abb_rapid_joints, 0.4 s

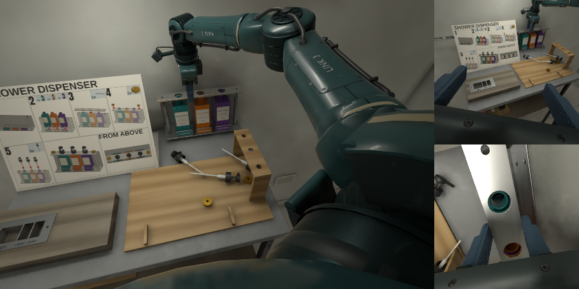R joints 100 36 -114 48 -76 76 -52, 630 -382 177, 11 -6 -99, 88 -46 13, 42. L joints -31 52 84 133 -47 82 -33, 262 330 405, 62 -72 -32, -79 -59 -18, 110. Torso joints 483. Base. Head -40 44. Camera 92 -53 535, 55 -46 -69, -64 -77 0
T_ROB_R: MoveAbsJ [100.3,36.2,-114.4,48.3,-76.2,76.3,-52.4], vmax, fine, tool0;
T_ROB_R: g_MoveTo 41.6;
T_ROB_L: MoveAbsJ [-30.6,51.6,84.5,132.8,-47.5,81.7,-33.3], vmax, fine, tool0;
T_ROB_L: g_MoveTo 110.0;
Set_torso [483.2];
Set_base [0.0,0.0,0.0];
Set_head [-40.1,43.9];

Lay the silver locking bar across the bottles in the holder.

T_ROB_R: MoveAbsJ [99.6,36.3,-114.5,48.7,-76.4,75.4,-52.0], vmax, fine, tool0;
T_ROB_R: g_MoveTo 31.7;
